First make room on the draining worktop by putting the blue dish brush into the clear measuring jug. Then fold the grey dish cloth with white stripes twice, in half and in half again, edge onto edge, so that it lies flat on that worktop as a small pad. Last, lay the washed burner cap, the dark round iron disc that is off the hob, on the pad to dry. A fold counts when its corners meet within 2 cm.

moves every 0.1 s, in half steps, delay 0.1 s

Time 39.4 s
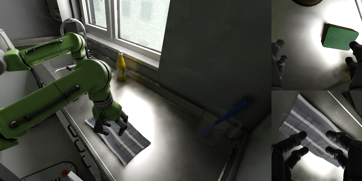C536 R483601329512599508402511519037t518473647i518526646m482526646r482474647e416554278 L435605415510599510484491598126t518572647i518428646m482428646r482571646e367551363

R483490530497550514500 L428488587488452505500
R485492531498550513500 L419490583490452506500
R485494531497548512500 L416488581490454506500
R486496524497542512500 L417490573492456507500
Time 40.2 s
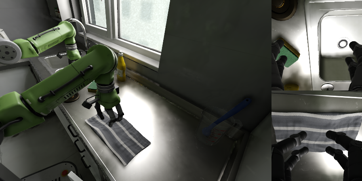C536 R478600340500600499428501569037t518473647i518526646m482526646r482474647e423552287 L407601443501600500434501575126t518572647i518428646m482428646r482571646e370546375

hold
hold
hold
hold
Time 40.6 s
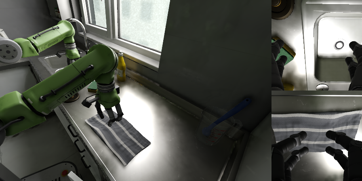C536 R478600340500600500429500571037t518473647i518526646m482526646r482474647e423552287 L406601444500600500432500574126t518572647i518428646m482428646r482571646e370546375

hold
R499500497 L499500497
L500500496
L500498496
hold
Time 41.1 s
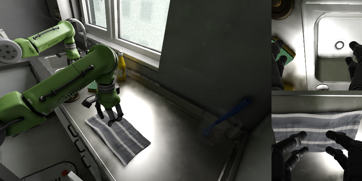C536 R478600340500600500429500570037t518473647i518526646m482526646r482474647e423552287 L406601443500600500432500574126t518572647i518428646m482428646r482571646e370546375

R499498497
hold
R503508499
R507524504
R513544511
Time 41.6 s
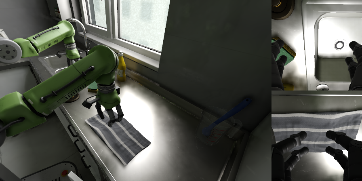C536 R479601340500600500429500570037t518473647i518526646m482526646r482474647e424552287 L406601443500600500432500574126t518572647i518428646m482428646r482571646e370546375

R519560516e515512514
R523566518
R520566514
R513558509
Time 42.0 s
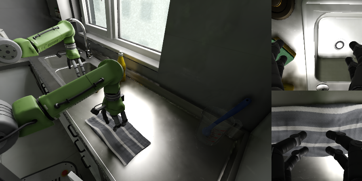C536 R483613343499600500429500570037t518473647i518526646m482526646r482474647e427554290 L406601443500600500432500574126t518572647i518428646m482428646r482571646e370546375

R507546504
R502534501
R498526499
R498516499
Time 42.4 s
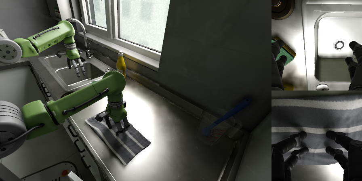C536 R484623344500600500429500570037t518473647i518526646m482526646r482474647e428558291 L406601443500600500432500574126t518572647i518428646m482428646r482571646e370546375

R499508497
hold
hold
Rt500503500i500498500m500498500r500503500
Rt500505500i500496500m500496500r500505500
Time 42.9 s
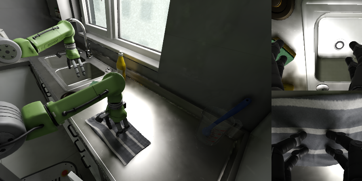C536 R484623345500600500429500570036t518474647i518526646m482526646r482474647e428558292 L406601443500600500432500574126t518572647i518428646m482428646r482571646e370546375

Rt500505500
R497508496t500505500i500496500m500496500r500505500
Rt500505500i500496500m500496500r500504500
Rt500505500m500496500r500504500
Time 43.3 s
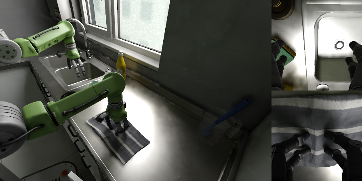C536 R484623345500600500429500570024t518481646i518521646m482521646r482481646e428558292 L406601443500600500432500574126t518572647i518428646m482428646r482571646e370546375

Rt500504500i500496500m500496500r500504500
Rt500504501i500497501m500496501r500504501
Rt500504501i500497501r500504501
Rt500504500i500496500m500496500r500504500
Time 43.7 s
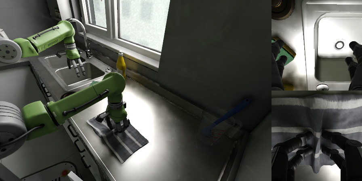C536 R485623345500600500429500570015t518486647i518517646m482517646r482485646e428558292 L406601443500600500432500574126t518572647i518428646m482428646r482571646e370546375

Rt500505500i500496500m500495500r500505500
Rt500505500i500496500m500495500r500505500
Rt500504500i500496500m500496500r500504500
Rt500504500i500496500m500496500r500504500
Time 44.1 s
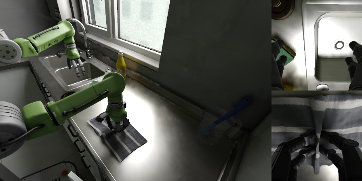C536 R484623345500600500429500570003t518493646i518512646m482511646r482491646e428558292 L406601443500600500432500574126t518572647i518428646m482428646r482571646e370546375

Rt500504500m500496500r500504500
Rt500504500i500496500m500495500r500504500
Rt500499500i500495500r500505500
Ri500497500m500499500r500506500
Rt500503499i500498499m500497499r500503499
Rt500508497i500492497m500490496r500509496
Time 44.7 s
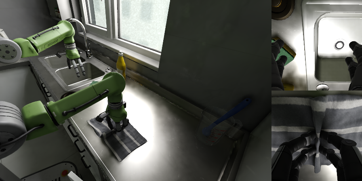C536 R485623345500600501429500570002t518492647i518511647m482511648r482494648e428558292 L406601443500600500432500574126t518572647i518428646m482428646r482571646e370546375

Rt500512495i500486494m500484493r500514493
Rt500513494i500482492m500480491r500518491
Rr500517491
Rm500481491
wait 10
R496490494
R496470494
R498448499497500496500
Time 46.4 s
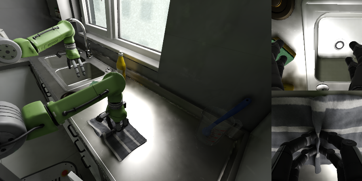C536 R484623344500600500429500570001t518494647i518511647m482510647r482494647e428558291 L406601443500600500432500574126t518572647i518428646m482428646r482571646e370546375

R497436501495500496500
R496430500494500495500
R496426500493500492500
R495426502489500490500
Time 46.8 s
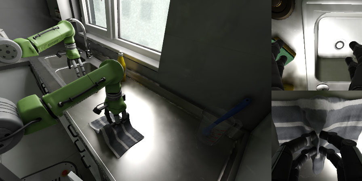C536 R484609345504600497429505570001t518494647i518511647m482510647r482494647e427553292 L406601443500600500432500574126t518572647i518428646m482428646r482571646e370546375

R497424501489500490500
R496424503489500490500
R496428500489502490500
R496438500490500493500
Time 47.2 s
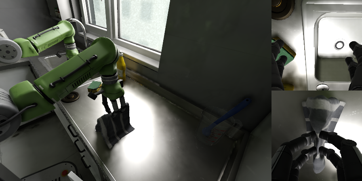C536 R484593345511599490430515570001t518494647i518511647m482510647r482494647e427546295 L406601443500600500432500574126t518572647i518428646m482428646r482571646e370546375

R496452498492500494500
R498474499
hold
hold
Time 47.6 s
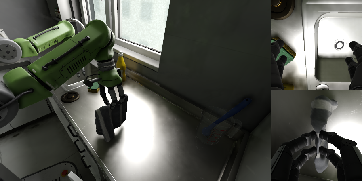C536 R483585345515598485431521569001t518494647i518511647m482510647r482494647e427542296 L406601443500600500432500574126t518572647i518428646m482428646r482571646e370546375

hold
hold
hold
hold
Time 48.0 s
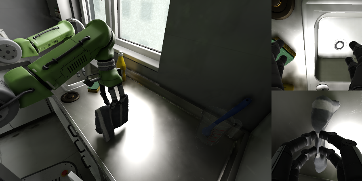C536 R483585345515598485431521569001t518494647i518511647m482510647r482494647e427542296 L406601443500600500432500574126t518572647i518428646m482428646r482571646e370546375

hold
hold
hold
hold
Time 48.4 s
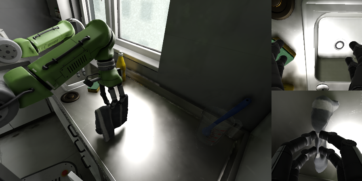C536 R483585345515598485431521569001t518494647i518511647m482510647r482494647e427542296 L406601443500600500432500574126t518572647i518428646m482428646r482571646e370546375

hold
hold
hold
hold
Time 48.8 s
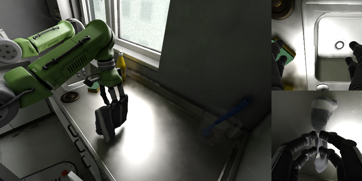C536 R483585345515598485431521569001t518494647i518511647m482510647r482494647e427542296 L406601443500600500432500574126t518572647i518428646m482428646r482571646e370546375

hold
hold
hold
hold
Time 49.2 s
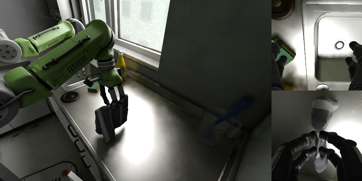C536 R483585345515598485431521569001t518494647i518511647m482510647r482494647e427542296 L406601443500600500432500574126t518572647i518428646m482428646r482571646e370546375

hold
R498500499
R489510508494500495500
R478522518490500488500
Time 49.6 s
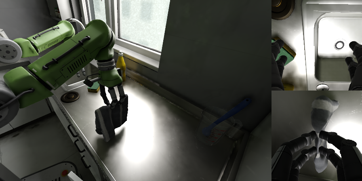C536 R483585345515598485431521569001t518494647i518511647m482510647r482494647e427542296 L406601443500600500432500574126t518572647i518428646m482428646r482571646e370546375

R464530532486500484500
R454532544484500483500i500483492
R447534550486500484500
R444536551486500487500
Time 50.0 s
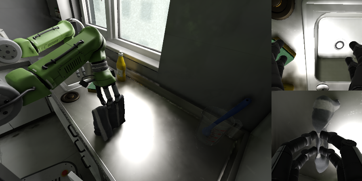C536 R477591351524594476433534566001t518494647i518511647m482510647r482494647e424545301 L406601443500600500432500574126t518572647i518428646m482428646r482571646e370546375

R447538550490500488500e484502541
R449542549491500491500
R451550545493500492500
R452552543493500492500
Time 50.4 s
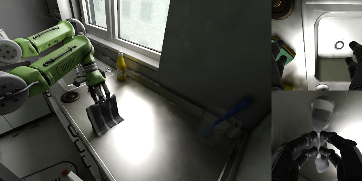C536 R465601363532588466437547562000t518494647i518510646m482510647r482494647e419546313 L406601443500600500432500574126t518572647i518428646m482428646r482571646e370546375

R456554539493498492500
R460552536495498493500
R462554533495500493500
R465552530496500494500
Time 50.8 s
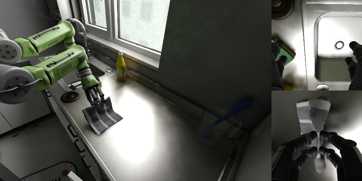C536 R457612372538584461440554559000t518494647i518510646m482510647r482494647e416547323 L406601443500600500432500574126t518572647i518428646m482428646r482571646e370546375

R472542526497500496500
R476530522
R485516513
hold
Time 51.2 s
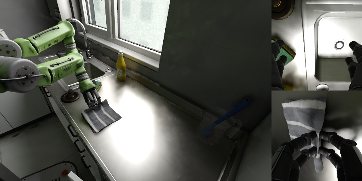C536 R451620377540582459442558558000t518494647i518510646m482510647r482494647e415546330 L406601443500600500432500574126t518572647i518428646m482428646r482571646e370546375

R499498497503500499500
hold
hold
hold
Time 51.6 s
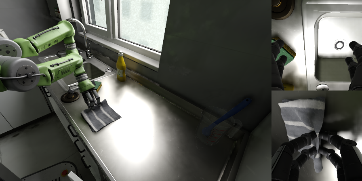C536 R451620377540582460442557558000t518494647i518510646m482510647r482494647e414546330 L406601443500600500432500574126t518572647i518428646m482428646r482571646e370546375

Rt500505496i500491495m500489494r500509494
Rt500491499i500505499m500504499r500493499
Rt500481500i500515501m500515500r500482500
Rt500480501i500517502m500517501r500480501
Rt500488500i500512501r500486501
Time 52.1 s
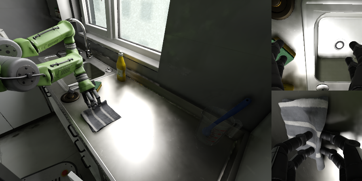C536 R451620378540582460442557558022t518481647i518518646m482518646r482483646e414546330 L406601443500600500432500574126t518572647i518428646m482428646r482571646e370546375

Rt500497500i500505500m500505500
hold
hold
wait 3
R496480500503500504500
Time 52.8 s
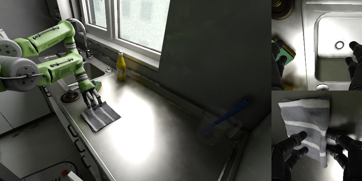C536 R451620378540582460442557558036t518474647i518526647m482526647r482474647e414546330 L406601443500600500432500574126t518572647i518428646m482428646r482571646e370546375

R495458502507500508500
R509436495512500512500
R529426481515500514500
R560426458518500518500
